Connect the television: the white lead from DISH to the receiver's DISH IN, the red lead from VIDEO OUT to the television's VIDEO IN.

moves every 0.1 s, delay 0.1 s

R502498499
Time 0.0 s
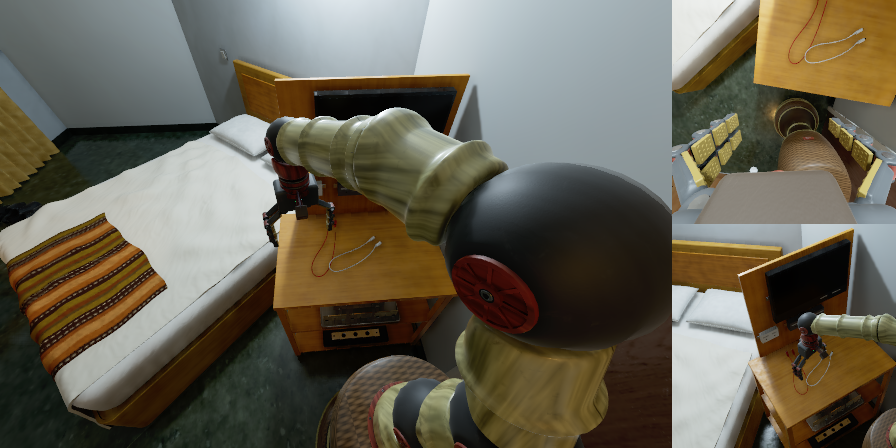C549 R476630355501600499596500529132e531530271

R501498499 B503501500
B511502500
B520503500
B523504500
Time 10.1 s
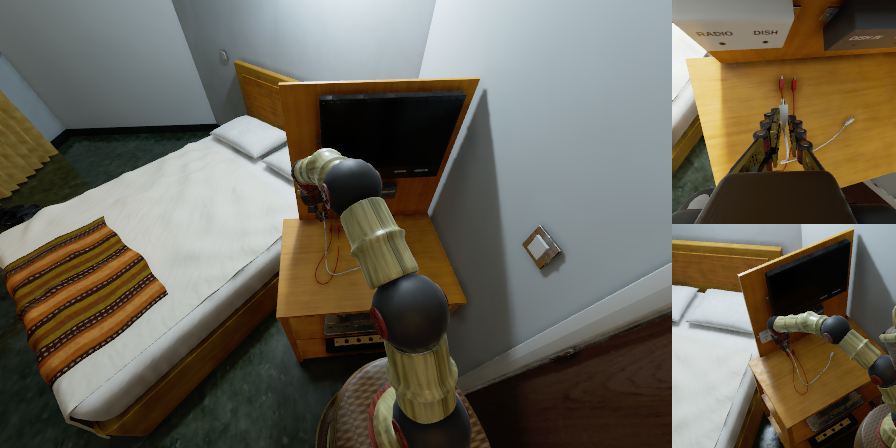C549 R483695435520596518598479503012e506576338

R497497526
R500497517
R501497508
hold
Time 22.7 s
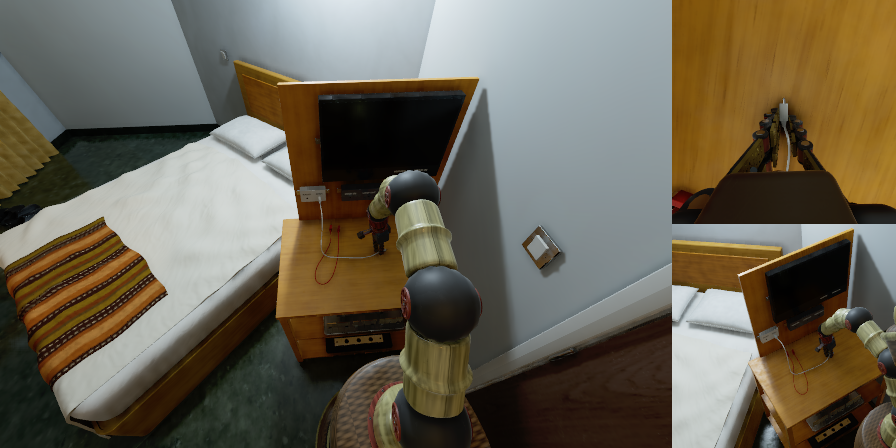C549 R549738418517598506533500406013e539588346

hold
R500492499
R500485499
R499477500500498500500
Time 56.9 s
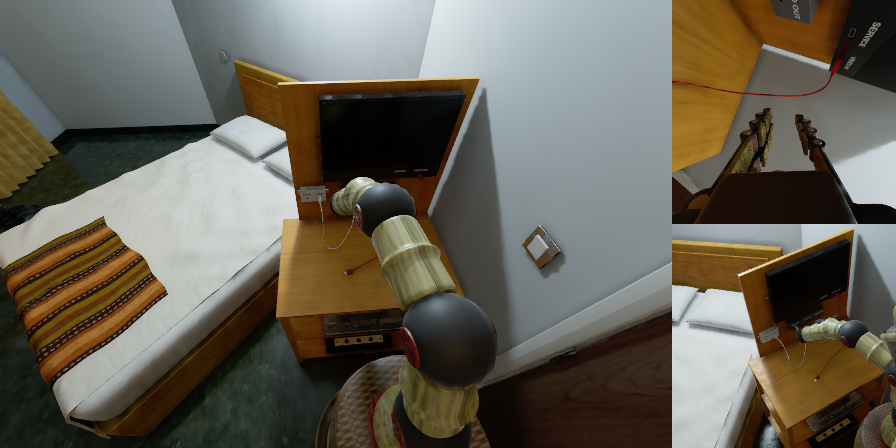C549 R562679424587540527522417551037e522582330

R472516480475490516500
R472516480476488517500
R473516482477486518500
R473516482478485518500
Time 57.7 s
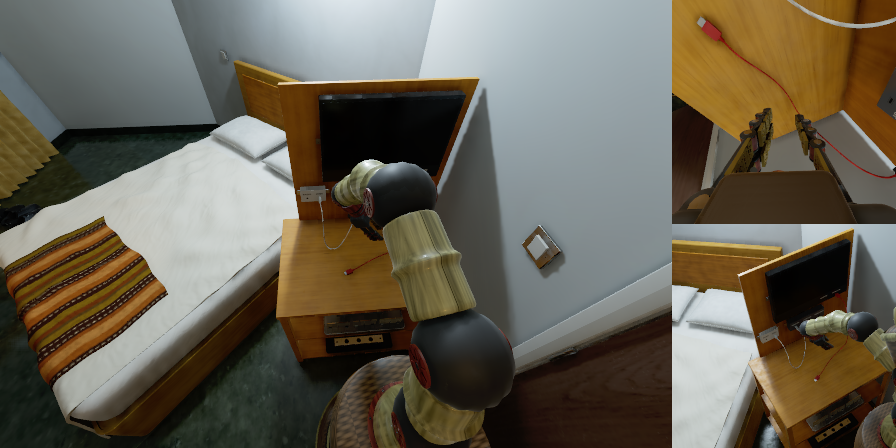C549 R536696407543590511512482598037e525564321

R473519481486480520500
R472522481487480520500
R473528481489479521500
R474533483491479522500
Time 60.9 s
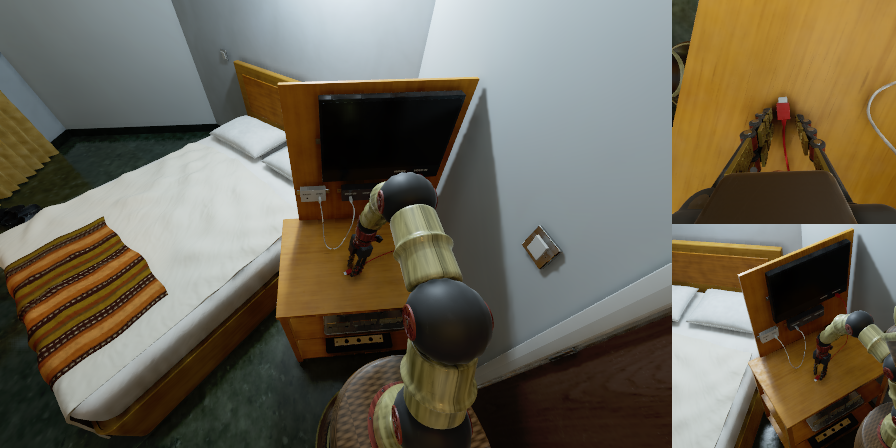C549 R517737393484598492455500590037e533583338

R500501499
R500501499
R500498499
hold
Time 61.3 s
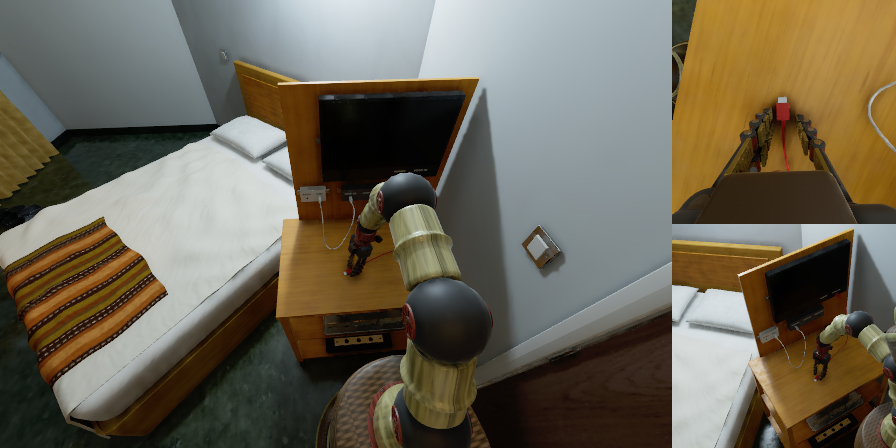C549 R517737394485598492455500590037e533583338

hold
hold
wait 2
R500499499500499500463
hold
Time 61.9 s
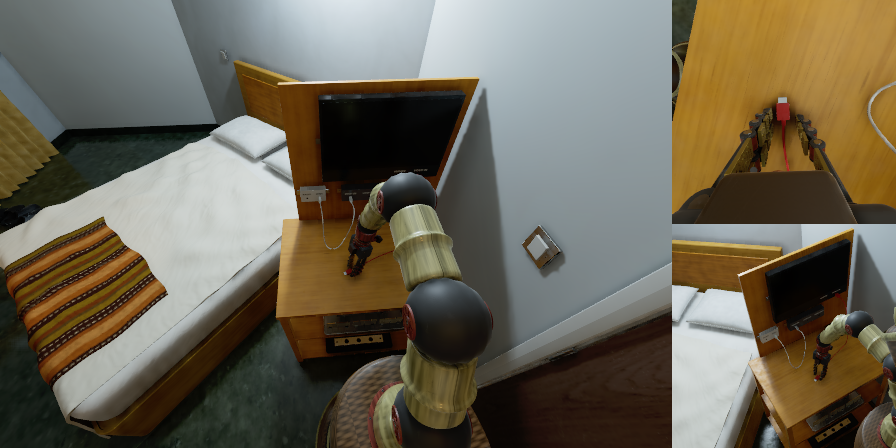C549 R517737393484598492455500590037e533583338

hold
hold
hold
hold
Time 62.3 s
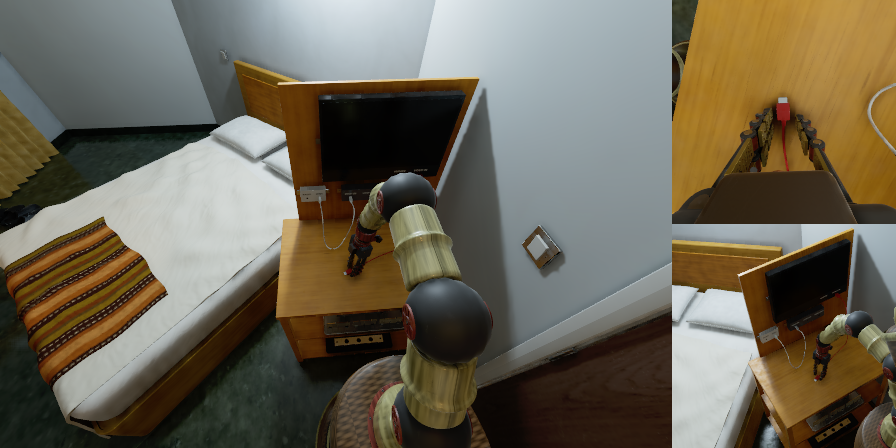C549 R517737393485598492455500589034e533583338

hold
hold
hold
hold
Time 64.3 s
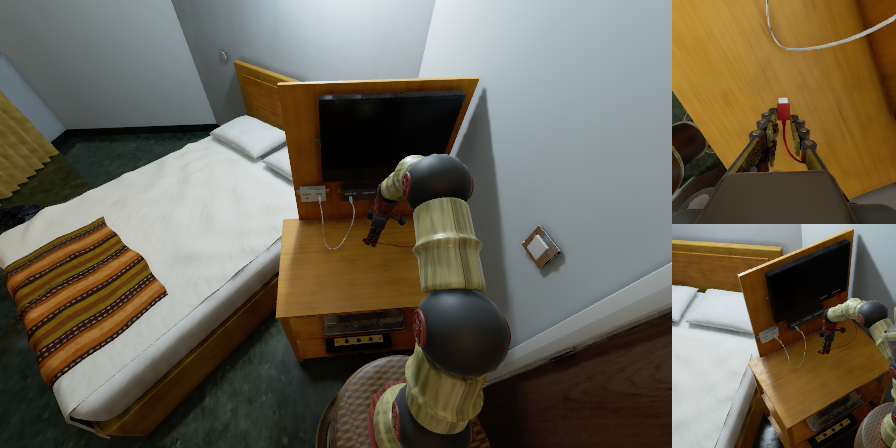C549 R537709412490599503539501592020e542569331

R523482519502529499500
R522482520502529499500
R523483520502529500500
R523482521502529501500
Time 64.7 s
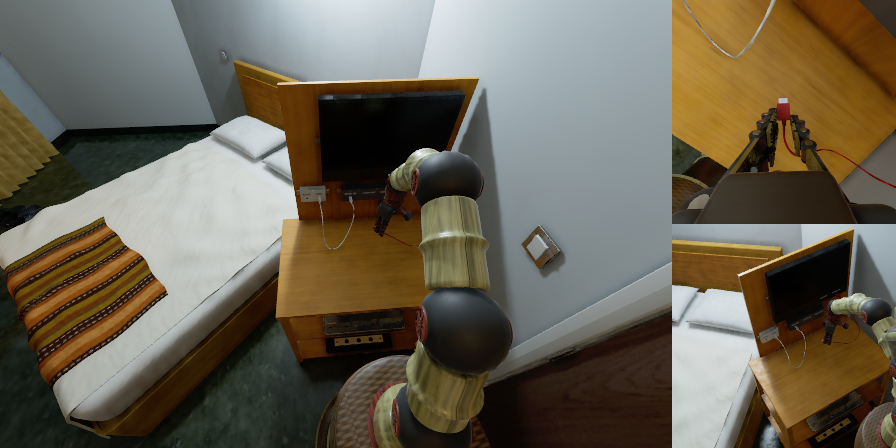C549 R547702421493599509574499567020e545567332

R522482525502529501500
R521483530503528501500
R516487535503526501500
R510490537503522502500
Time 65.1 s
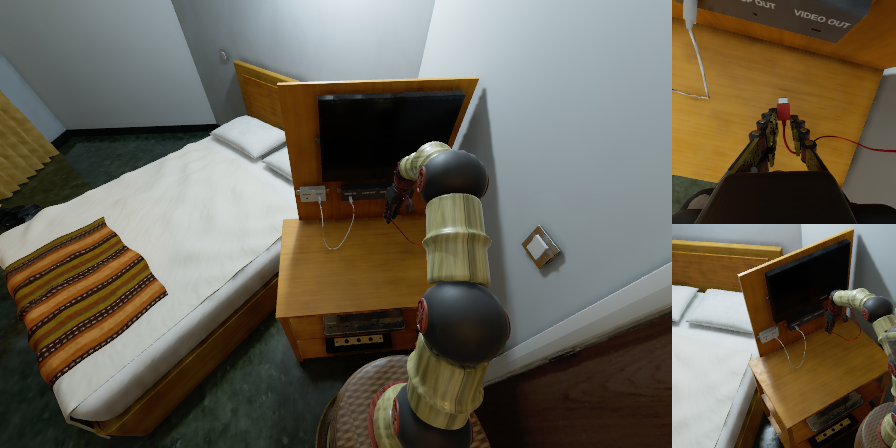C549 R557695436497599515597499525020e549570336

R504493533502515501500
R500495526502508500500
R498496520502504500500
R498497515
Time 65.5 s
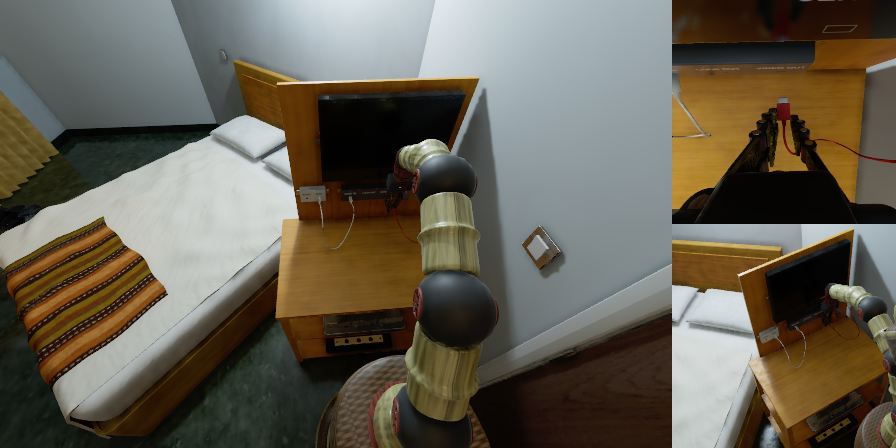C549 R559693448498599517600500509020e550576342

R499498508
R499499502
R499497499
hold
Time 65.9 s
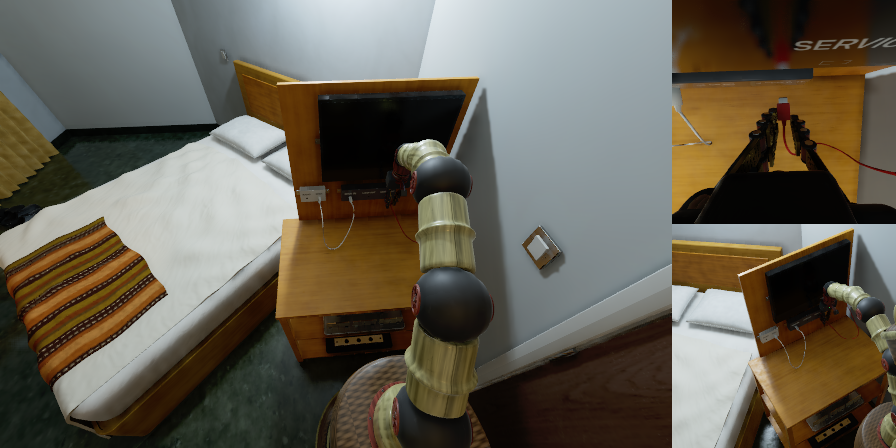C549 R558693451498598518600500509020e550578343

hold
hold
hold
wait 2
R499497498
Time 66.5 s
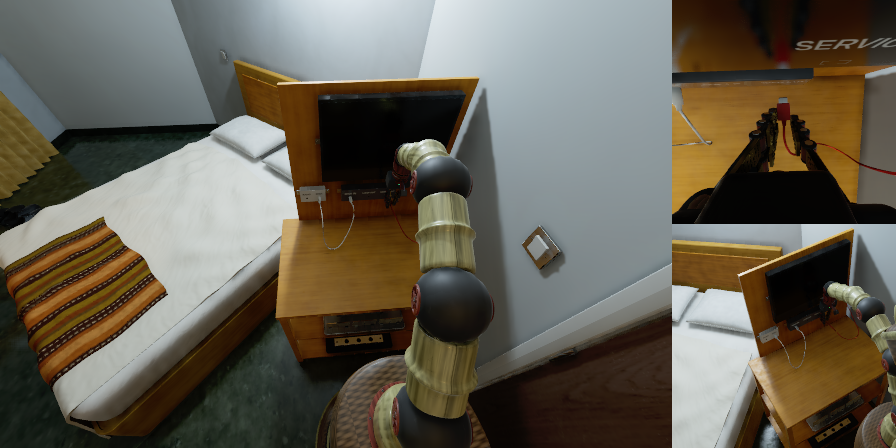C549 R558693451498598518600500509020e550578344

hold
hold
hold
R499497500
R498497502
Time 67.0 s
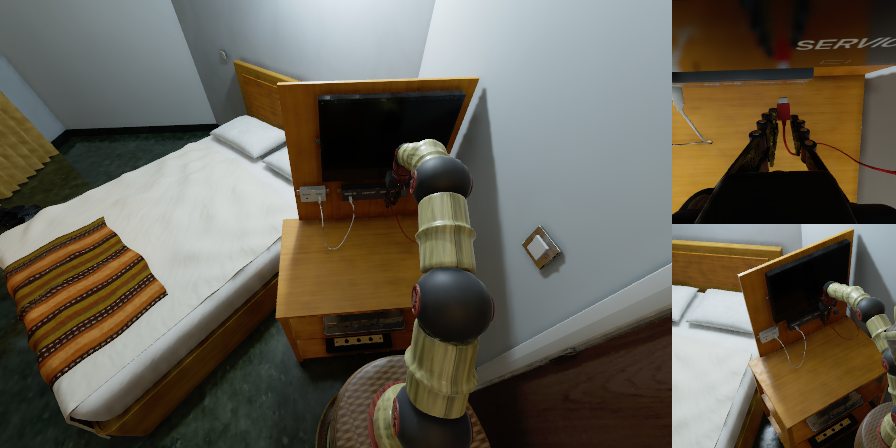C549 R558693451498598518600500509020e550578344

R498496503
R498497503
R498496503499500500500
R498497504
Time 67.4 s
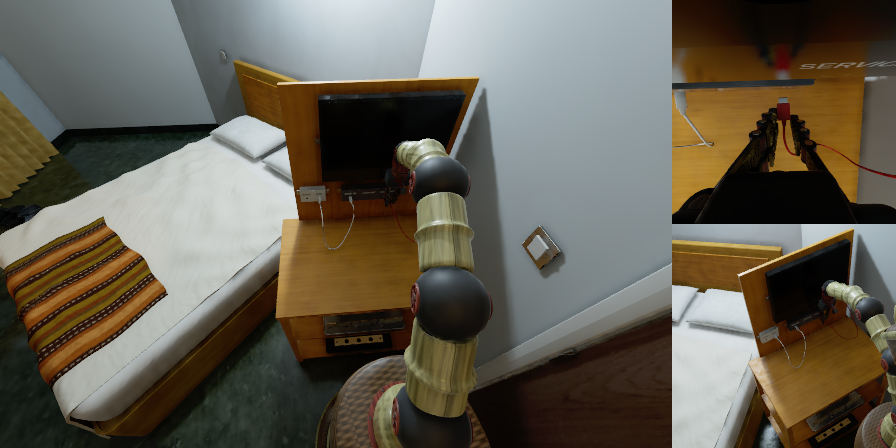C549 R558692452498598517600500509020e549579344

R499497504
R499499503
R499499503
R499500502501500500500
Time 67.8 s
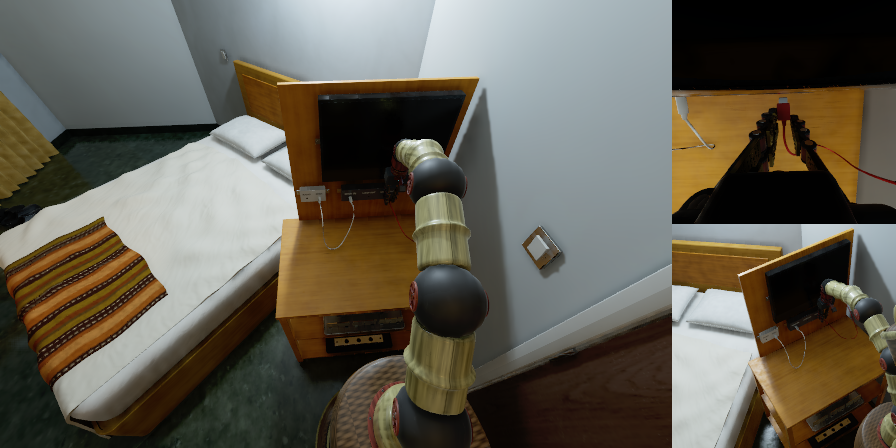C549 R557692455498599517600500509020e549581347

R499500502
R499501501501500500500
R499500502502500500500
R499498502502500500500
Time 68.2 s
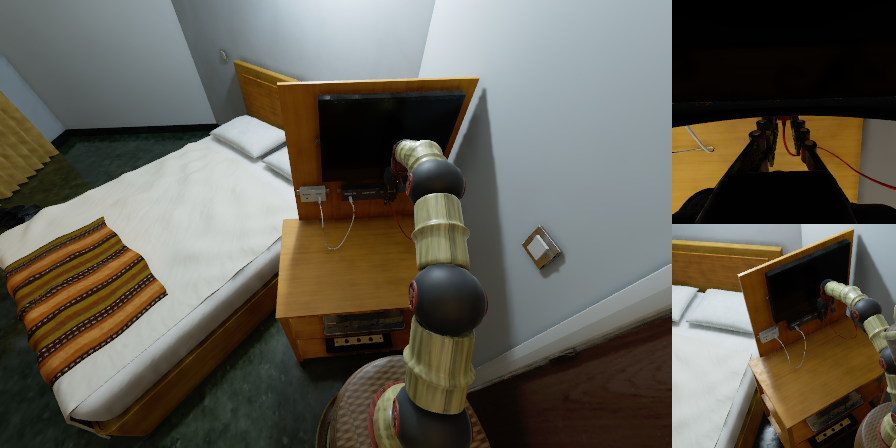C549 R557693456498598518600500509020e549582347

R499497504502500500500
R499497505502500500500
R498497506503500500500
R498496507
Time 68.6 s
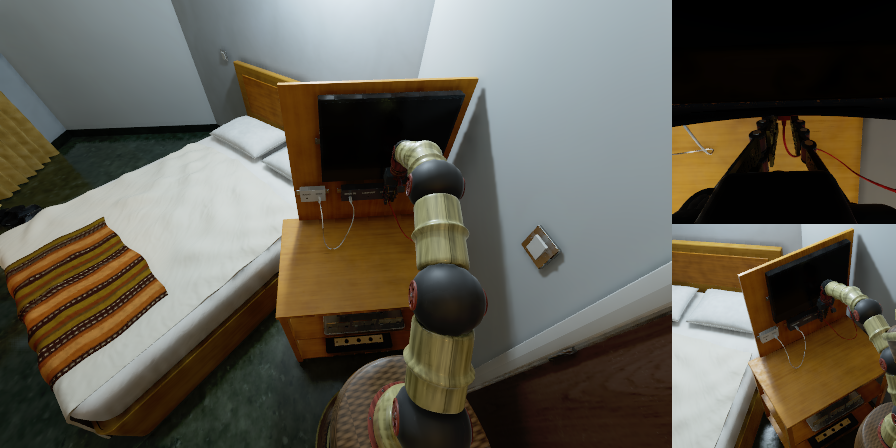C549 R557693457498598519600500509020e549583348

R498496508503500500500
hold
R498496506
R499496503500500500500
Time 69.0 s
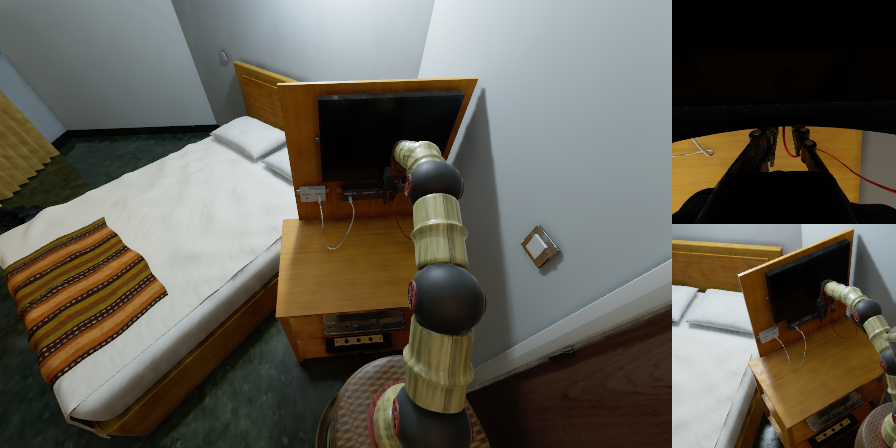C549 R557693459499598520600500509020e549583349

R499496500498500500500
R499496499
R499496499500500500500
hold
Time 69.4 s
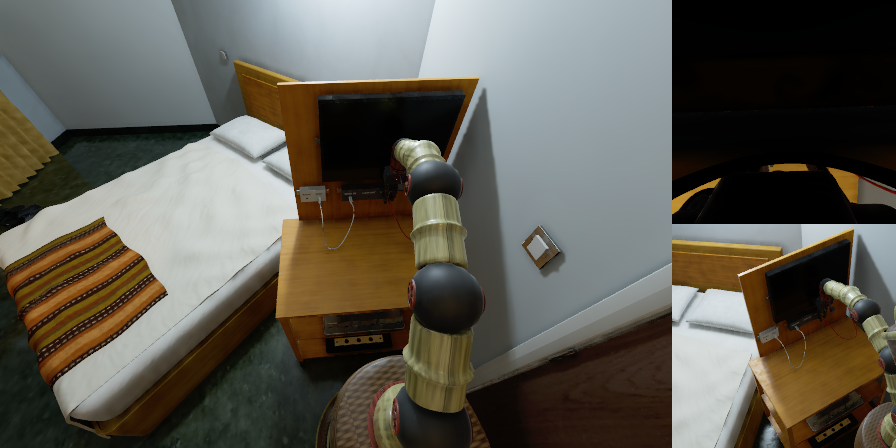C549 R557693458499599517600500509020e549584349

hold
R499497499
R499497501502499500500
R499497502
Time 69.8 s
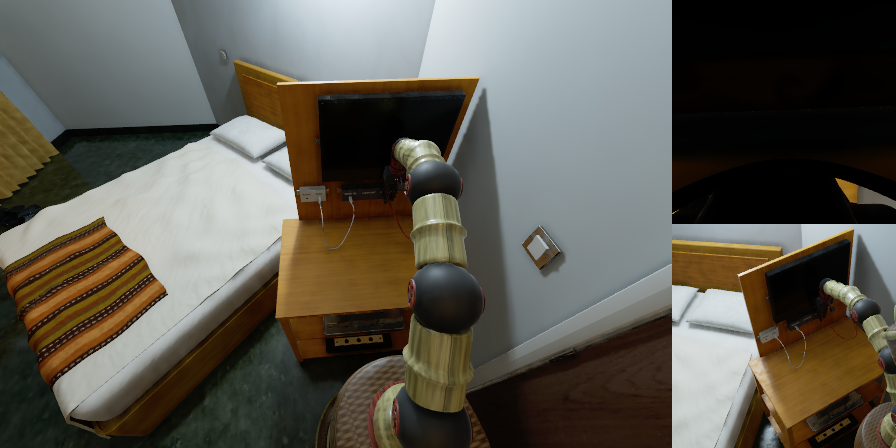C549 R557693458499599517600500509020e549584349

R499497504502500500500
R498496505
R498496507503500500500
R498496508
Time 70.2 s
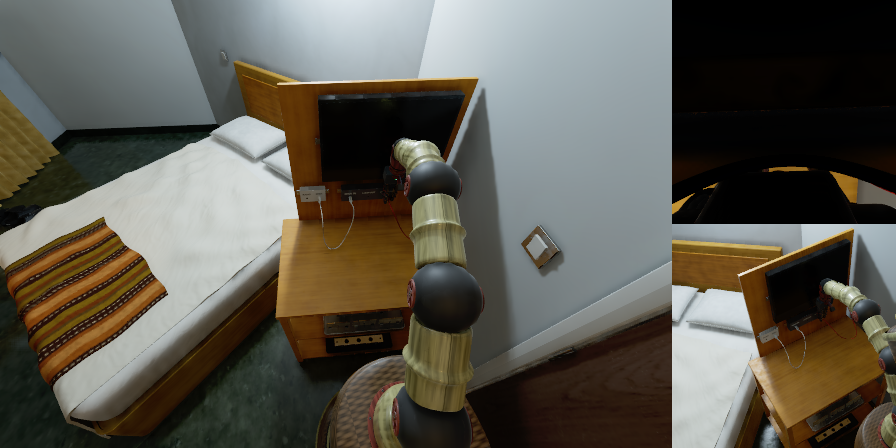C549 R557693459499599517600500509020e549585350

R499496507504500501500
hold
R499496507503500500500
R498496506
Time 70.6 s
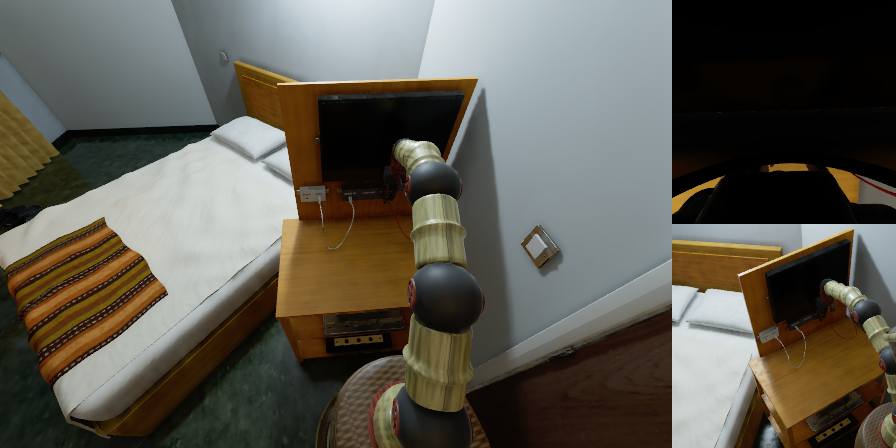C549 R557693460498598518600500509020e549585351

R498496504502500500500
R499496501500500500500
R499496499
R499496499500501500500
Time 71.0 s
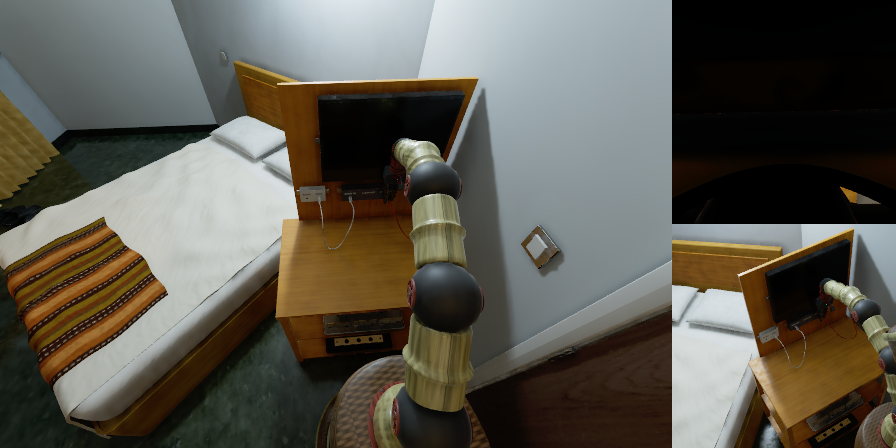C549 R557693459498599517600500510020e549585350

hold
hold
R499497498501500500500
R499497497
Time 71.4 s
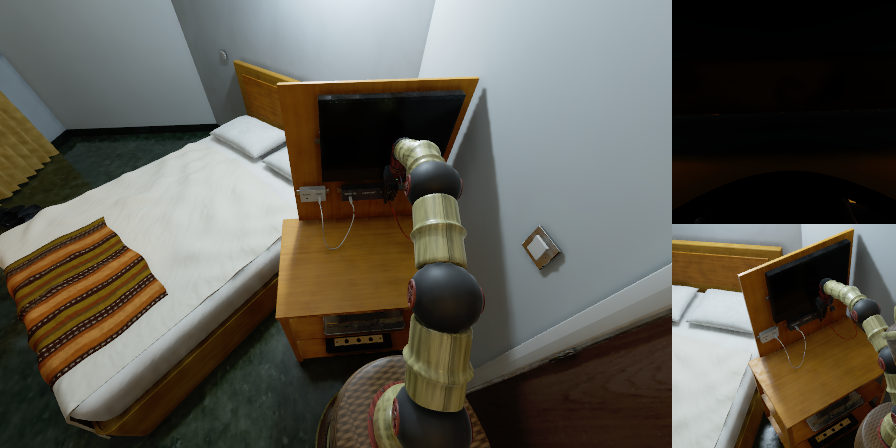C549 R557693458499599517600500509020e549584349

hold
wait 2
R499497497500500500517
hold
hold
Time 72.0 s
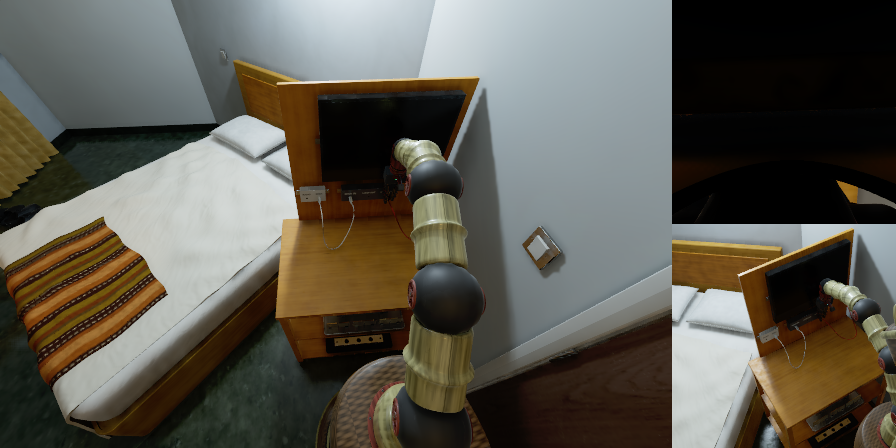C549 R557693458499598517600500509020e549583348

hold
hold
R500498498
hold
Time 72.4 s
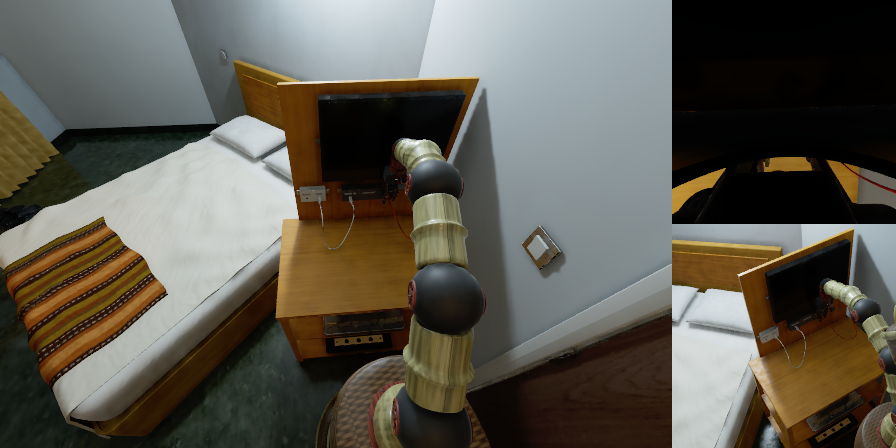C549 R557693458499598517600500509037e549583348

hold
hold
hold
R499492497500500500540
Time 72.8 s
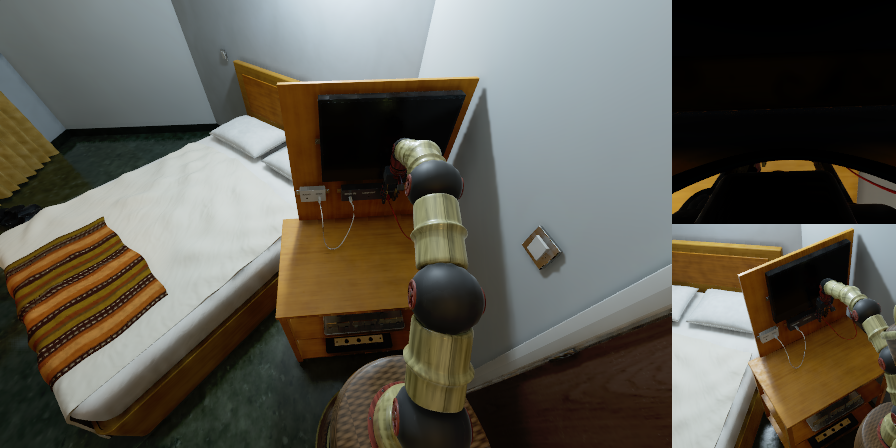C549 R557693457499598517600500509037e549583348

R499486495500500500540
R499479492500500500540
R498476487500500500540
R494475477500500500540
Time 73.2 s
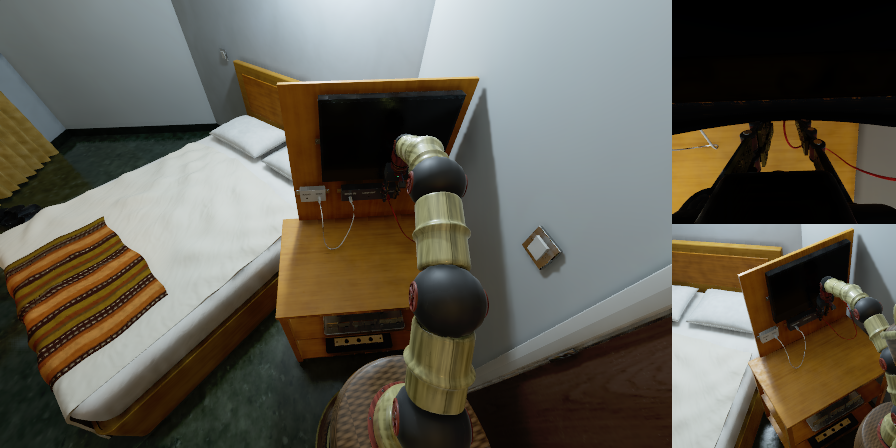C549 R557686454499598517600500509041e549577344

R489478465500500500539
R486483457
R484487453
R483490452
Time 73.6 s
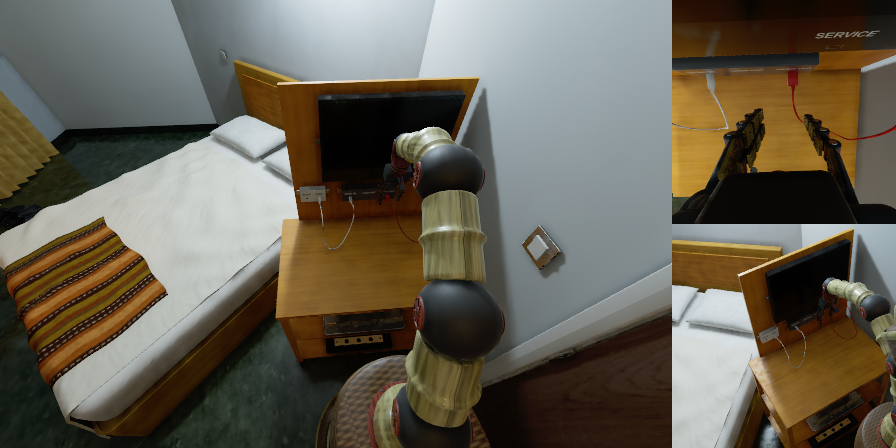C549 R553679440499598518600500509070e547566335

R483490453
R484491457
R487492463
R490494473
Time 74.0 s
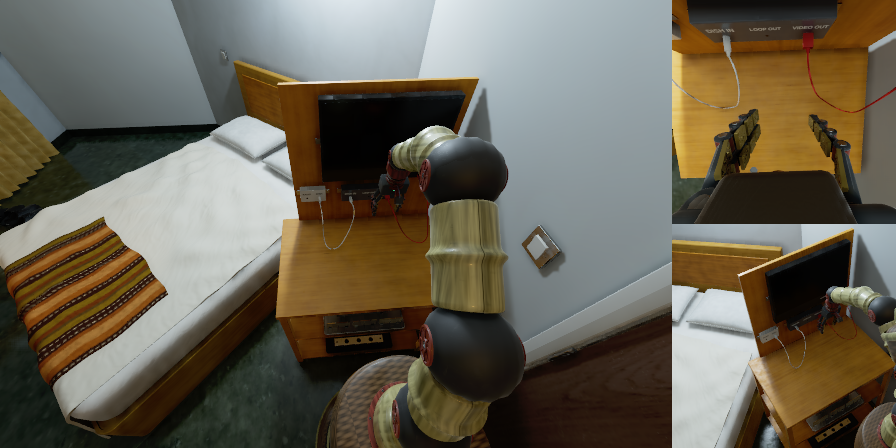C549 R546675422499598518600500509080e543554320

R493496482
R497497491
hold
hold
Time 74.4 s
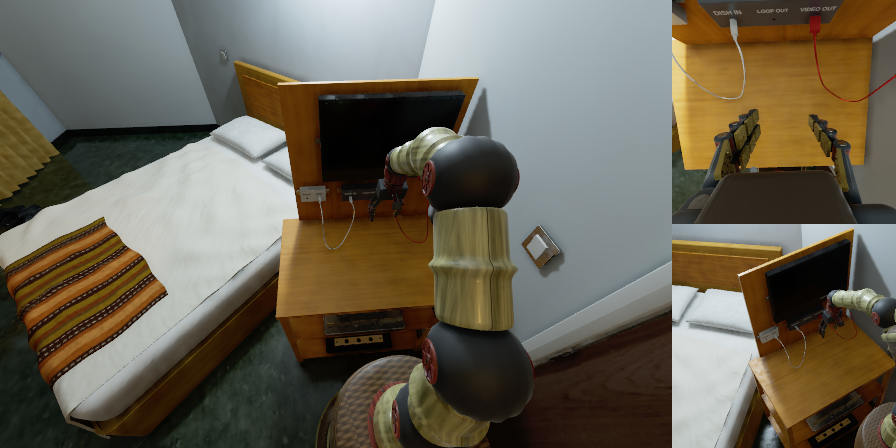C549 R543674415499598517600500509080e542550314

hold
hold
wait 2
R499499499
hold
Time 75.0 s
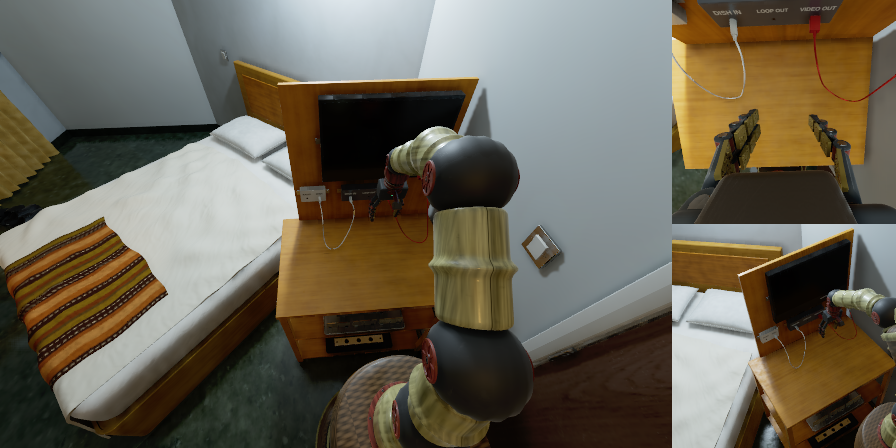C549 R543674415499598517600500509080e542550314

hold
hold
hold
hold
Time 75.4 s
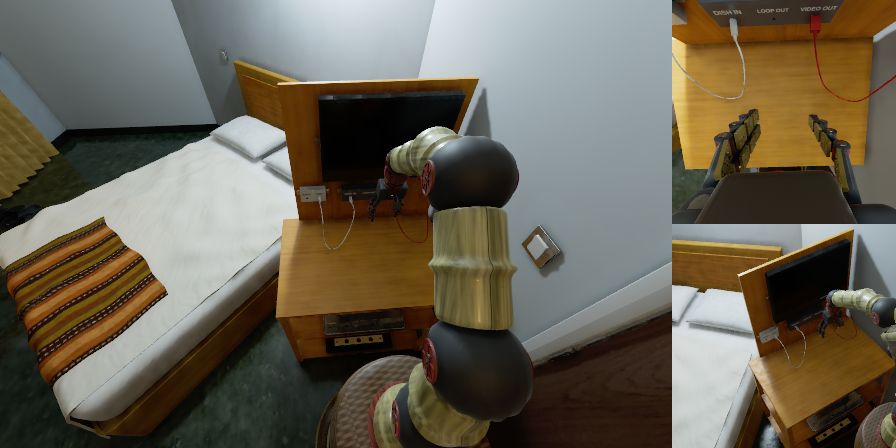C549 R543674415499599517600500509080e542550314

hold
hold
hold
hold
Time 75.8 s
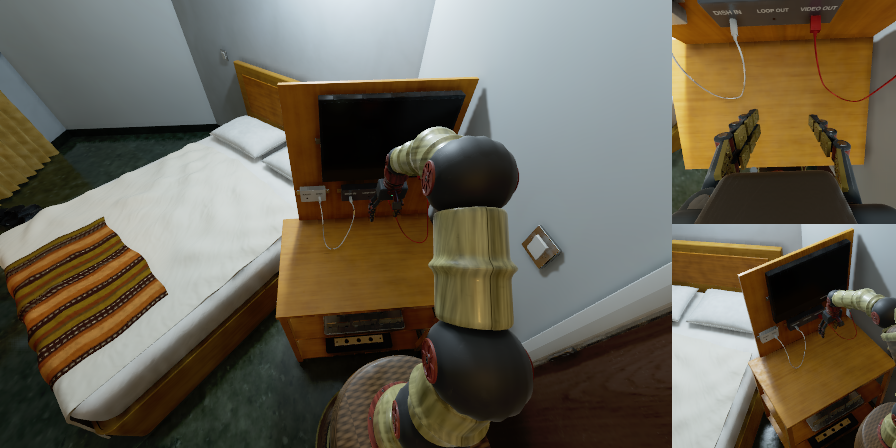C549 R543674415499599517600500509080e542550314

done
